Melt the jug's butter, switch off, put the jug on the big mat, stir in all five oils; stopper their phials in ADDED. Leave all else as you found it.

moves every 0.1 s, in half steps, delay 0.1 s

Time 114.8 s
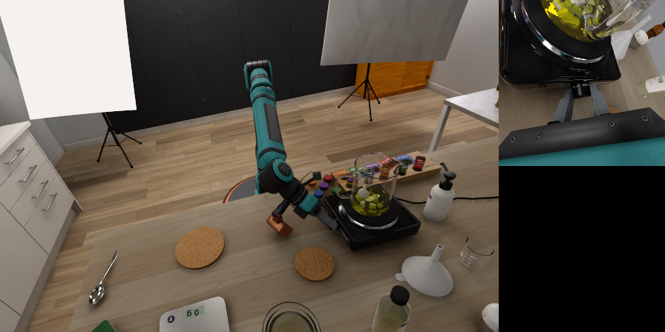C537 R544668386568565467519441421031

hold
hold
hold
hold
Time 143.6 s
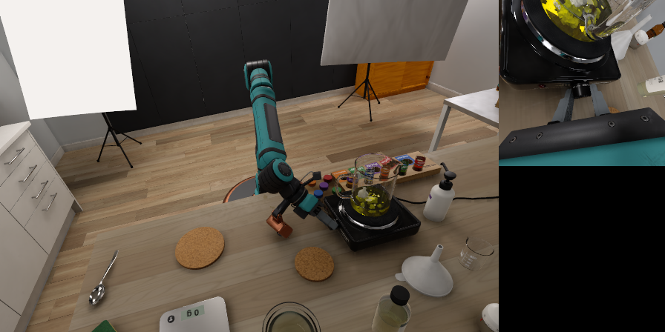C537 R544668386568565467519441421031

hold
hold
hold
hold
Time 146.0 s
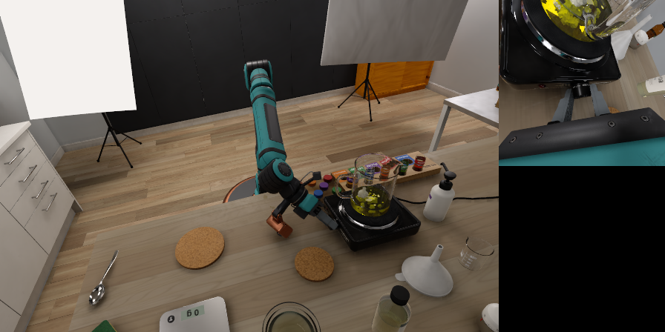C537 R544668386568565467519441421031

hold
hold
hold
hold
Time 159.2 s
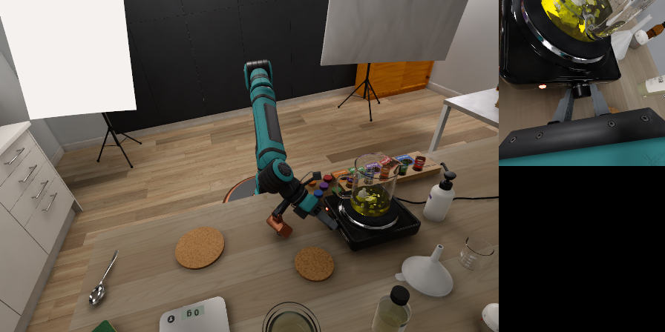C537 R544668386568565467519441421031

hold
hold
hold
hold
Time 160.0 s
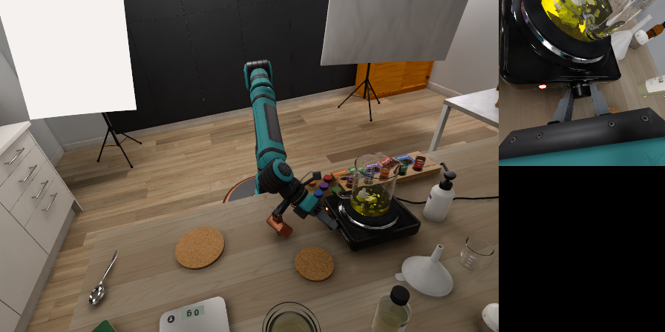C537 R544668386568565467519441421031

hold
hold
hold
hold
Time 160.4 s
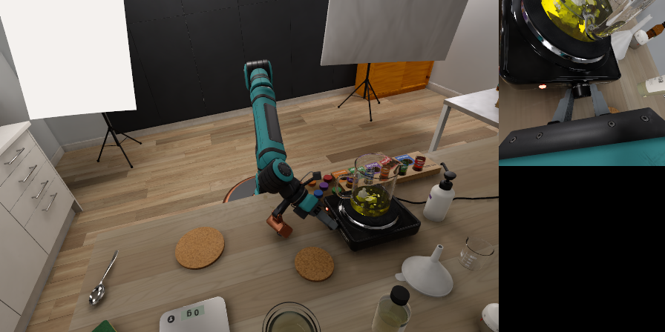C537 R544668386568565467519441421031

hold
hold
hold
hold
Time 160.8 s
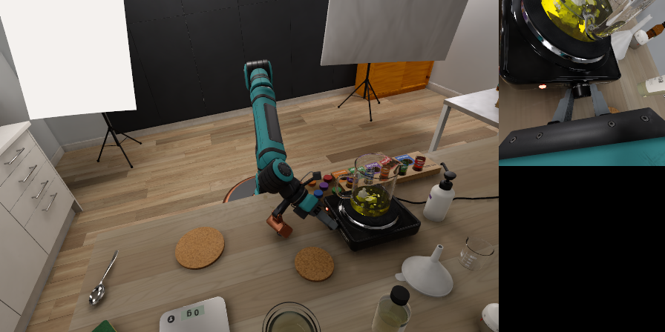C537 R544668386568565467519441421031

hold
hold
hold
hold
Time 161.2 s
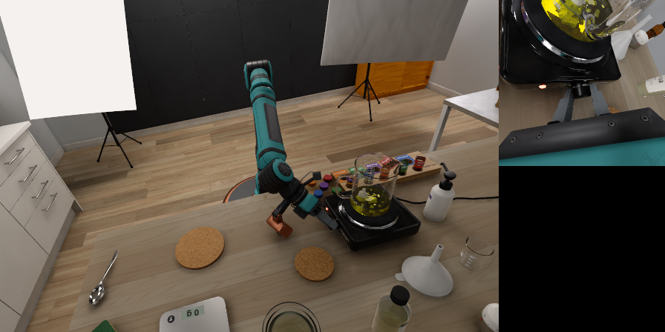C537 R544668386568565467519441421031

hold
hold
hold
hold
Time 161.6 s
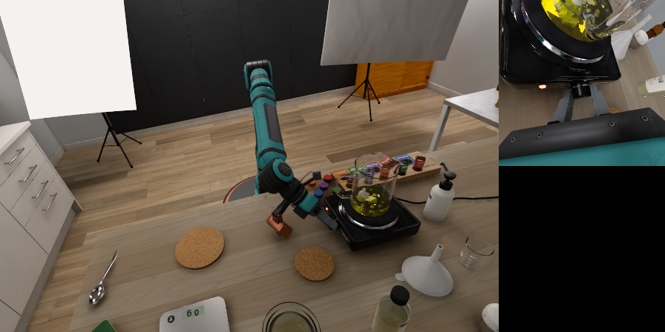C537 R544668386568565467519441421031

hold
hold
hold
hold
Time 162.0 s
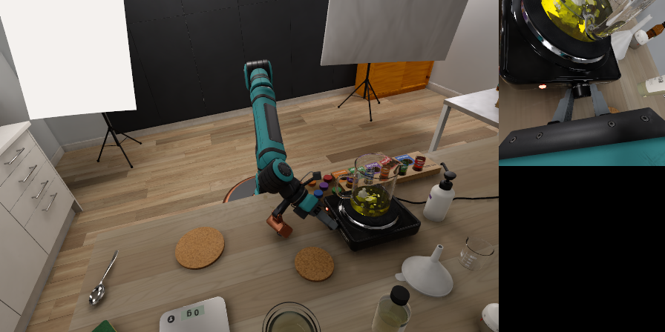C537 R544668386568565467519441421031

hold
hold
hold
hold
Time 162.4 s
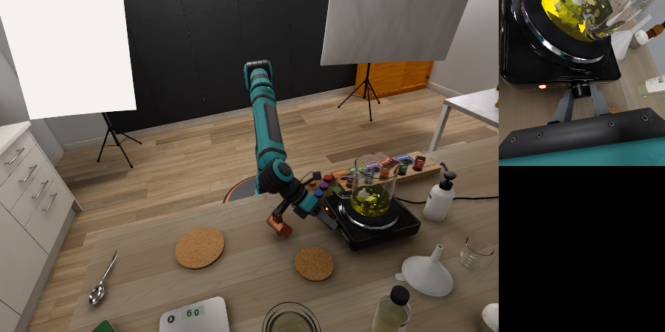C537 R544668386568565467519441421031

hold
hold
hold
hold
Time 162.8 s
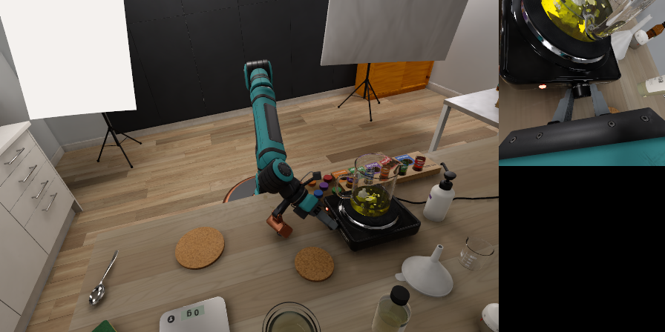C537 R544668386568565467519441421031

hold
hold
hold
hold
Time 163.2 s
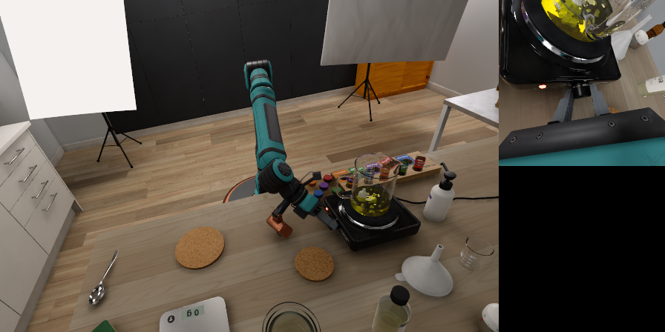C537 R544668386568565467519441421031

hold
hold
hold
hold
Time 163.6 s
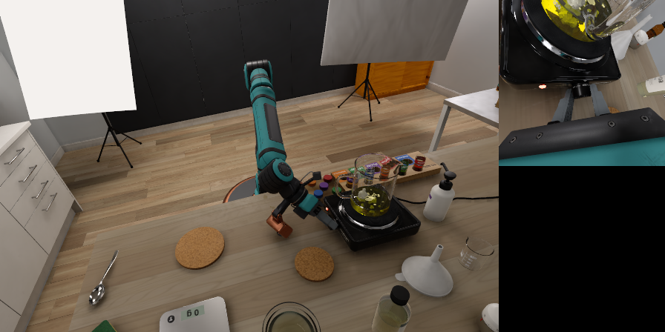C537 R544668386568565467519441421031

hold
hold
hold
hold
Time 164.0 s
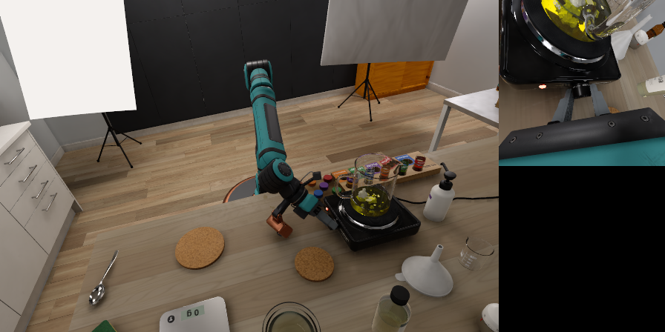C537 R544668386568565467519441421031

hold
hold
hold
hold
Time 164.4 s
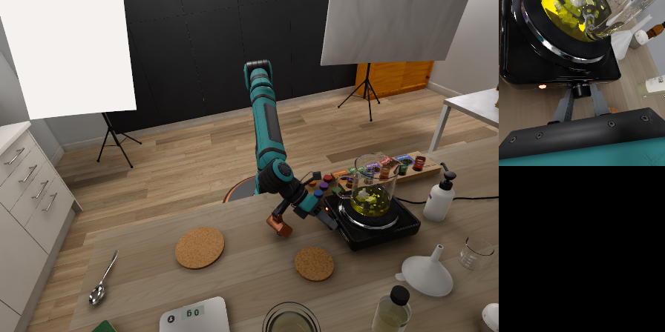C537 R544668386568565467519441421031

hold
hold
hold
hold
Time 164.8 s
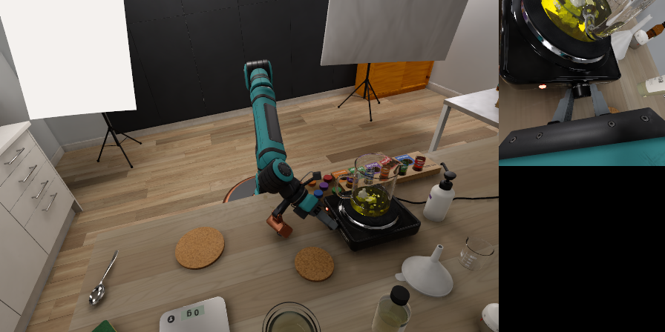C537 R544668386568565467519441421031

hold
hold
hold
hold
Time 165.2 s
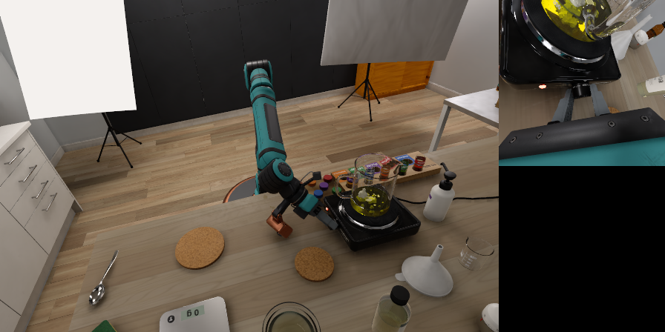C537 R544668386568565467519441421031

hold
hold
hold
hold
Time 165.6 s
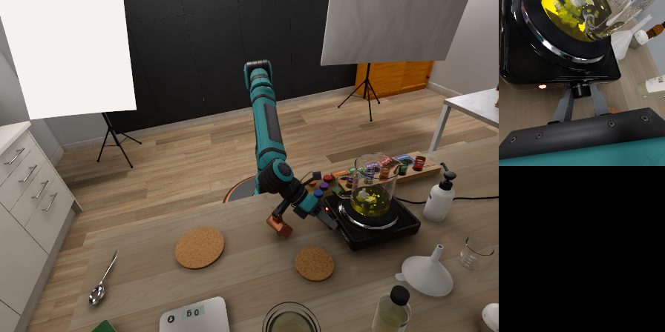C537 R544668386568565467519441421031

hold
hold
hold
hold
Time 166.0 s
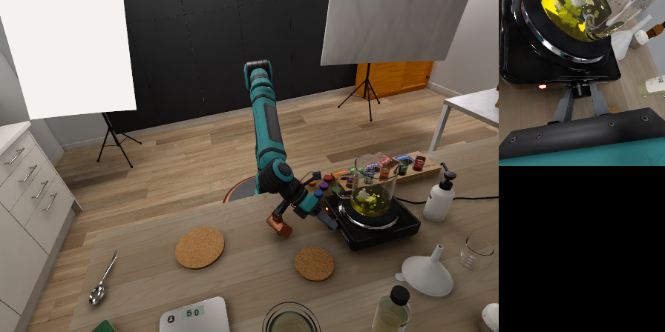C537 R544668386568565467519441421031

hold
hold
hold
hold
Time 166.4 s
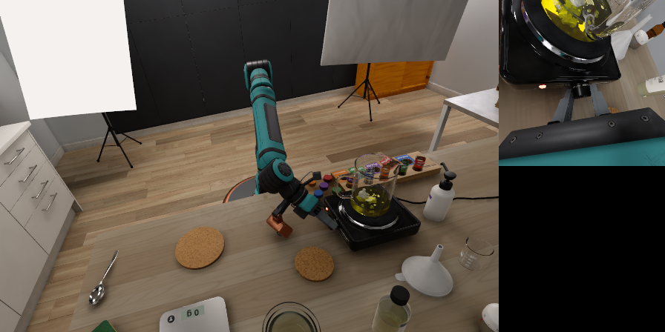C537 R544668386568565467519441421031

hold
hold
hold
hold
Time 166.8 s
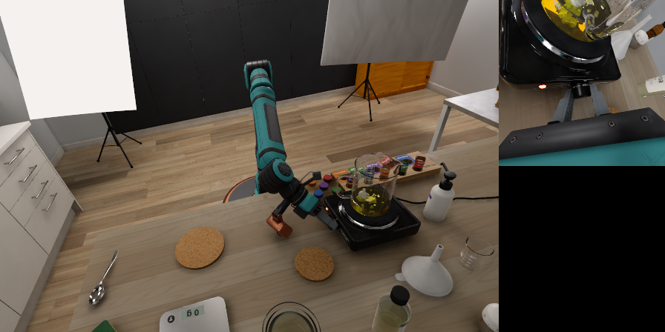C537 R544668386568565467519441421031

hold
hold
hold
hold
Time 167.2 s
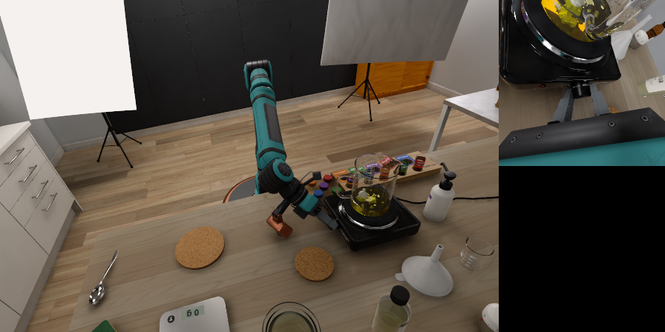C537 R544668386568565467519441421031

hold
hold
hold
hold
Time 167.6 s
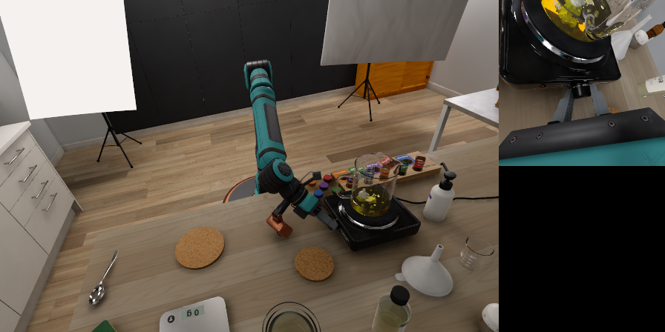C537 R544668386568565467519441421031

hold
hold
hold
hold
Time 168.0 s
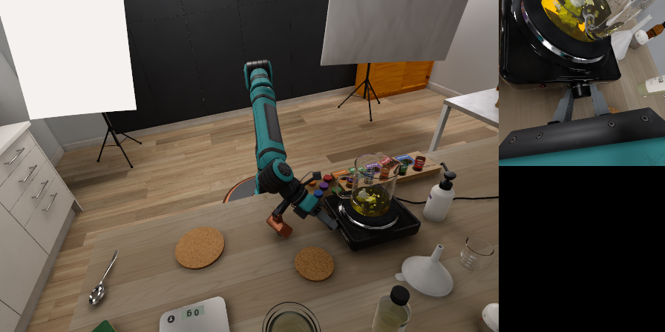C537 R544668386568565467519441421031

hold
hold
hold
hold
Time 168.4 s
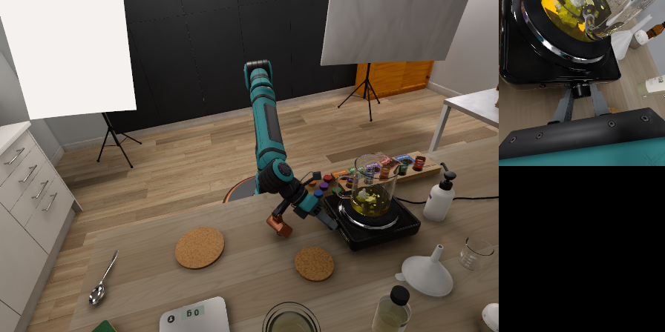C537 R544668386568565467519441421031

hold
hold
hold
hold
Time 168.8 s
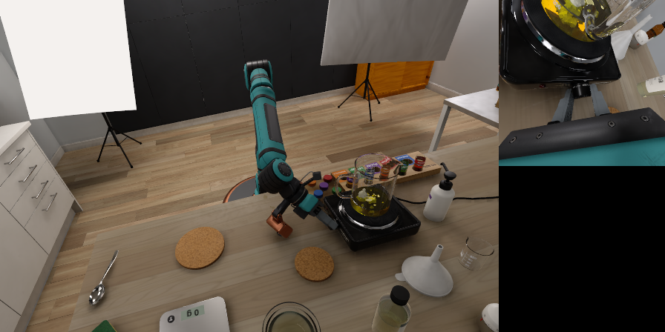C537 R544668386568565467519441421031

hold
hold
hold
hold
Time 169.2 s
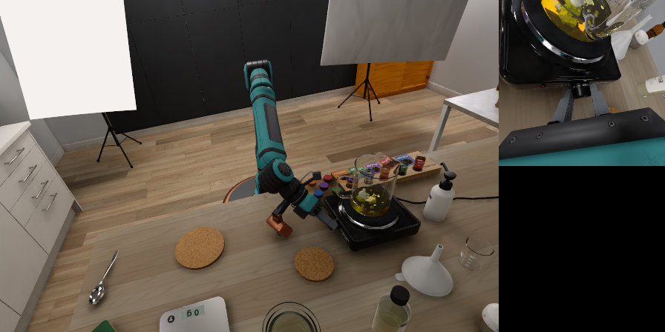C537 R544668386568565467519441421031

hold
hold
hold
hold
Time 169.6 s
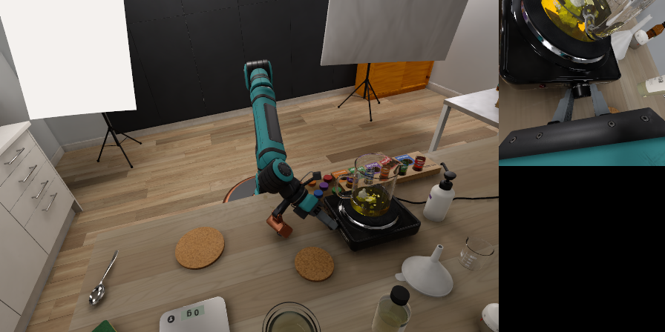C537 R544668386568565467519441421031

hold
hold
hold
hold
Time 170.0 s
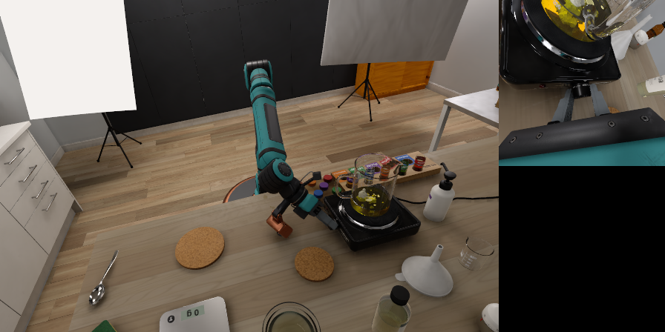C537 R544668386568565467519441421031

hold
hold
hold
hold
